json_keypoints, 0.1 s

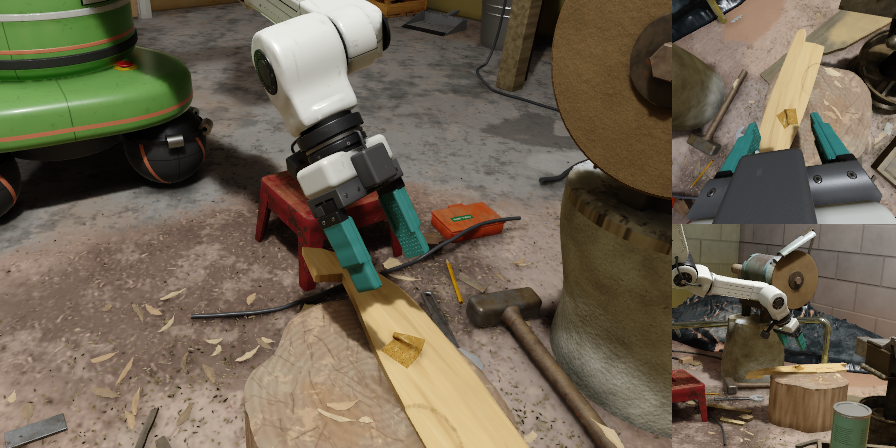R 927 202 284, 59 18 -79, 29 -96 0, 72. Camera 1285 -98 618, -71 46 -53, 52 85 4
{"arm": {"points": [855.9, 180.1, 378.6, 913.2, 246.2, 284.3, 940.4, 157.9, 284.2]}}

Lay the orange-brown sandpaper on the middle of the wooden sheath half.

{"arm": {"points": [845.8, 176.6, 393.5, 899.8, 252.4, 298.8, 933.1, 143.8, 299.0]}}
